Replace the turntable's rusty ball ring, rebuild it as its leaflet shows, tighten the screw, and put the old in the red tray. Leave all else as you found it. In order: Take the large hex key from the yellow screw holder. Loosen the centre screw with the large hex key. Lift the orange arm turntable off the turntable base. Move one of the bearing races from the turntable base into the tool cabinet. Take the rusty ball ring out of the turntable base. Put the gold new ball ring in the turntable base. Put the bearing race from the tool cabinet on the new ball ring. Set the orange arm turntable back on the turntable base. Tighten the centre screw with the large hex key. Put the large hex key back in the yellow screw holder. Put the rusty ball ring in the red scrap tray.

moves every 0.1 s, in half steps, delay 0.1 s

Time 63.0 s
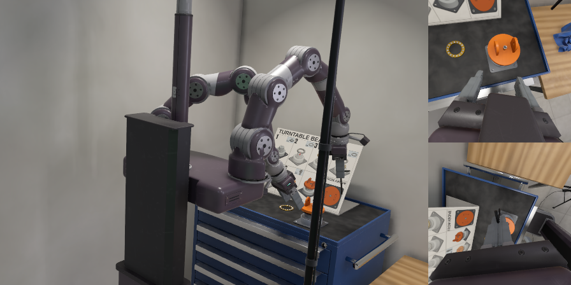C513 R624621656521597512473518405004e569518620 L583650659551582526546499411072e527538648

R562496463513518482500 L538500506500464500500
R540496476508510488500 L538502506500464500500
R517496489505506493500 L541502513502466499500
L543504522502472499500
L539506530500482497500
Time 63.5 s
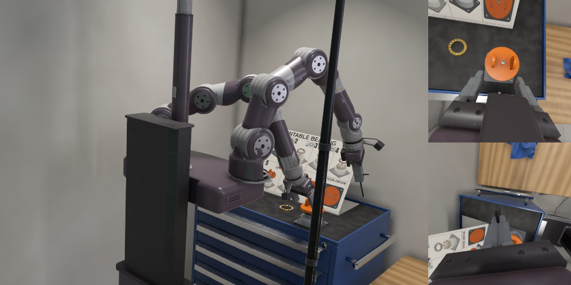C513 R636620649533593518465530411004e572519615 L594651662540582541571500430072e533544644

R496498501 L532506533
L522504531
L516502523500500500460
L507500512500500500460
L501498504500500500460
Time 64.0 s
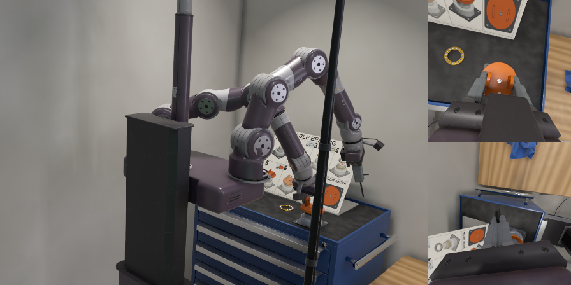C513 R636620649533593518465530411004e572519615 L602653669538582542575500434051e536551648

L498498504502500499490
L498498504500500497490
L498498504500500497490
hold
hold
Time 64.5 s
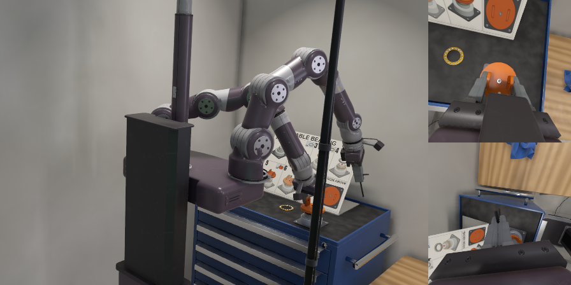C513 R636620649533593518465530411004e572519615 L602653669538582542575499433051e536551648

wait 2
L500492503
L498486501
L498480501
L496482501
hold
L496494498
